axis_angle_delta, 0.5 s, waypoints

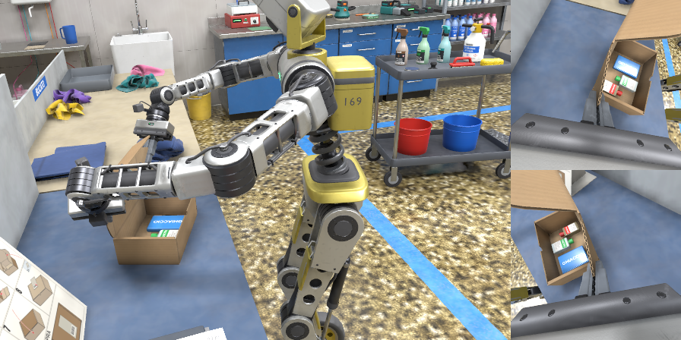R 518 -51 168, 22 63 -74, 95 -32 0, 2. L 540 284 169, 13 -66 -74, -98 -20 0, 2. Base. Camera 164 1201 703, 2 -91 -42, -100 0 -5

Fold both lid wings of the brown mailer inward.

right position: -2.7 1.9 -0.1; rotation: 0.00 0.01 -1.00 34.5; gripper: 0.0
left position: -3.0 -1.5 -0.1; rotation: 0.01 0.00 1.00 34.7; gripper: 0.0
base: 0.0 0.0 0.0
